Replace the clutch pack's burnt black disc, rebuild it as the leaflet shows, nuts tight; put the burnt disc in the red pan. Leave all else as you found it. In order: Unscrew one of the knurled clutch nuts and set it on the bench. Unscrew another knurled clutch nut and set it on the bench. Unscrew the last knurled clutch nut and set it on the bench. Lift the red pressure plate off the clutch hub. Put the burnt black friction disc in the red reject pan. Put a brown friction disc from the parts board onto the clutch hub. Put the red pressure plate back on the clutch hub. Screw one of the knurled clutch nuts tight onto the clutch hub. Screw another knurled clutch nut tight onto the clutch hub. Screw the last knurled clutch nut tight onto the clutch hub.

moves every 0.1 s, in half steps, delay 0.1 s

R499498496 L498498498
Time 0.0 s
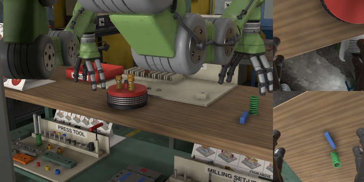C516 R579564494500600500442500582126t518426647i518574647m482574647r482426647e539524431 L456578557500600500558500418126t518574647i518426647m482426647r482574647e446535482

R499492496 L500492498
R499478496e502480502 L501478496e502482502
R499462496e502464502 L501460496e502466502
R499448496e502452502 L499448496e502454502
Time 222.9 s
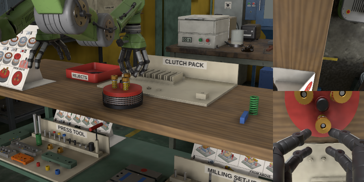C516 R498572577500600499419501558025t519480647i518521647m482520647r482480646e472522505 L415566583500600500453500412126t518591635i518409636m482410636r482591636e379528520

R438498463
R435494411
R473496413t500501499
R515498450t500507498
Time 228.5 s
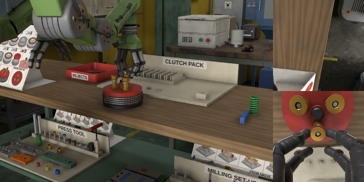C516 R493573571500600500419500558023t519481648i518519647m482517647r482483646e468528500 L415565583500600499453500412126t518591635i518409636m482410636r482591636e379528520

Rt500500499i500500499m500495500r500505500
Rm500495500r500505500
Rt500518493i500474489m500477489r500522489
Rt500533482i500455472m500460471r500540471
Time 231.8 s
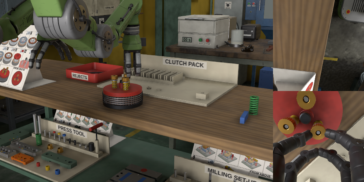C516 R496573568501600501487499599017t518484645i518516646m482504642r482495642e469532498 L416565583500600499453500412126t518591635i518409636m482410636r482591636e379528520

hold
hold
R496496497500500500500
hold
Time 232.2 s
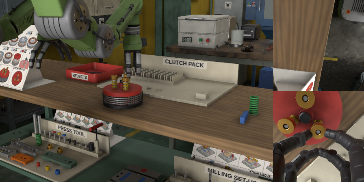C516 R496573568501600501488499599017t518484645i518516646m482504642r482495642e469532497 L416565583500600500453500412126t518591635i518409636m482410636r482591636e379528520

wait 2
Rt500525487i499463479m500472481r500528481
Rt500505499i500493498m500494498r500506498
Rt500499500i500501500m500501500r500499500
Rt500499500i500501500m500502500r500498500
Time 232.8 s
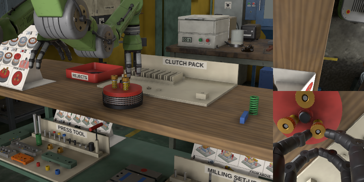C516 R496573568501600501488499599019t518482646i518517646m482505643r482494643e469532498 L416565583500600500453500412126t518591635i518409636m482410636r482591636e379528520

Rt500499499i500501499m500502499r500497499
Rt500499499i500501499m500502499
Rt500493500i500507500m500512502r500488502
Rt501484500i500514500m500522503r500479503
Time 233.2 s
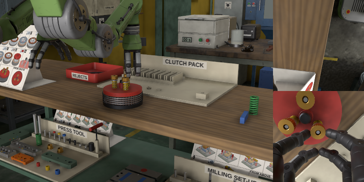C516 R495572568501600501488499599024t518480645i518520646m482508642r482491642e469532498 L415565583500600500453500412126t518591635i518409636m482410636r482591636e379528520

Rt501480501i500518501m500527504r500474504
Rt500486500m500521502r500479502
Rt500495501
Rt500496501i500503500
